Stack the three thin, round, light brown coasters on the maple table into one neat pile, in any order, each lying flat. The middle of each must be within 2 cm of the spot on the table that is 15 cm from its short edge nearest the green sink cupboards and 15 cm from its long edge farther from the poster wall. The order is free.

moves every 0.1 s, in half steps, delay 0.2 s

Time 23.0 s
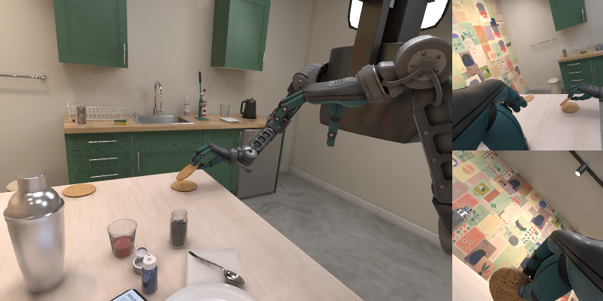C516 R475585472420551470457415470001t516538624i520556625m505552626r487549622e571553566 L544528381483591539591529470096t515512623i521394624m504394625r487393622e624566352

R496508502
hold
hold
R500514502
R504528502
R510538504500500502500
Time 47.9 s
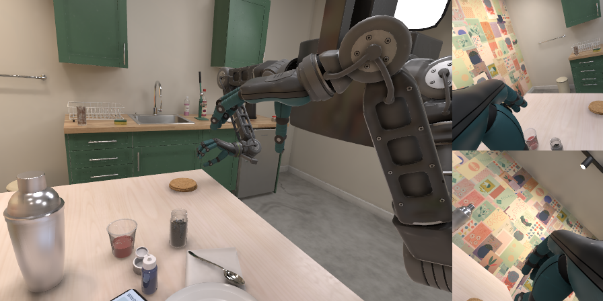C516 R485581479426558467453419466049t515516625i521580626m504579626r487577622e504503553 L513528360483591539591529472096t515512623i521394624m504394625r487393622e593566333

R498456500506490492500m500509499r500510499
R498466500502494494500
R500482500m500502500
hold
R500500500500500500500
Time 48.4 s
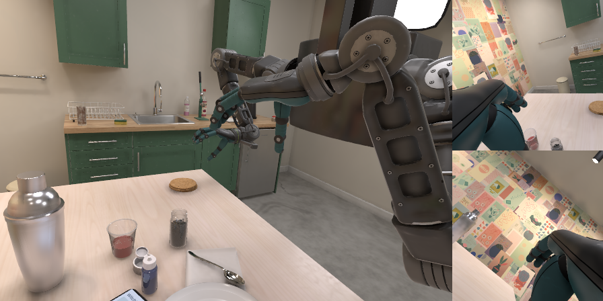C516 R485572479432564464450424460083t515498624i521596626m504595625r487596622e498487547 L513528360483591539591530472096t515512623i521394624m504394625r487393622e593566333

hold
hold
hold
hold
hold
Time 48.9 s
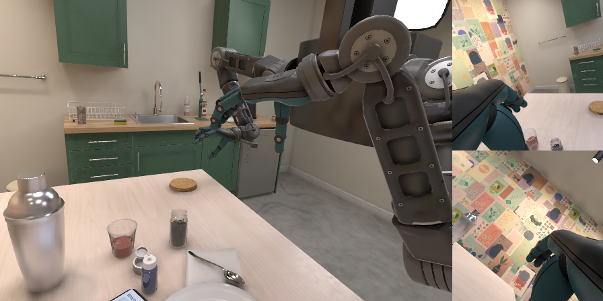C516 R485571479432564464450424460083t515498624i521596626m504596625r487596622e498486547 L513528360483591539591529472096t515512623i521394624m504394625r487393622e593566333

hold
hold
hold
hold
hold
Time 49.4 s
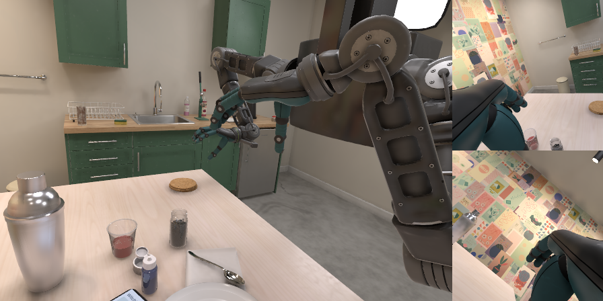C516 R485571479432564464450424460083t515498624i521596626m504596625r487596622e498486547 L513528360483591539591529472096t515512623i521394624m504394625r487393622e593566333

done
